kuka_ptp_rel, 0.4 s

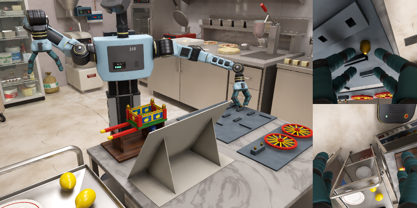R joints 44 132 -20 125 -48 97 104, 262 -393 365, 0 0 -100, 0 100 0, 112, tips 19 -66 131, 19 66 131, -19 66 131, -19 -66 131. L joints 113 128 -119 79 -80 63 30, 223 679 40, 42 -6 -91, 14 99 0, 29, tips 18 23 131, 19 -22 131, -19 -22 131, -19 22 131. Torso joints 717. Base. Camera 1523 -227 645, -90 25 -37, 28 96 -2

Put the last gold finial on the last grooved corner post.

L: PTP_REL {A1 0.06, A2 -0.19, A3 -0.57, A4 -0.22, A5 0.25, A6 -0.48, A7 -0.15}
